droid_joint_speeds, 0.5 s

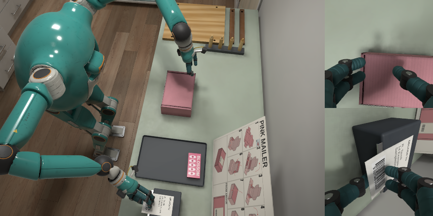R joints 117 115 -126 117 -148 38 -109, 490 -556 83, 66 -31 -69, 72 0 69, 17, tips 0 -17 146, 12 17 147, -12 17 147. L joints 135 38 -107 77 -72 70 -29, 603 42 177, 24 7 -97, 0 -100 -7, 40, tips 0 29 145, 12 -28 147, -12 -28 147. Torso joints 423. Base. Camera 608 -721 1095, -10 50 -86, 99 15 -3

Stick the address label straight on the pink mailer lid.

[0.00, 0.05, 0.03, 0.03, 0.04, 0.02, -0.06, 1.00, 0.000, 0.014, 0.000, 0.000, -0.013, 0.000, 0.000, -0.013, 0.000, 0.00, 0.00, 0.00, 0.00, 0.00, 0.00, 0.00, 0.68, 0.000, 0.000, 0.000, 0.000, 0.000, 0.000, 0.000, 0.000, 0.000, 0.000, 0.000, 0.000, 0.000]
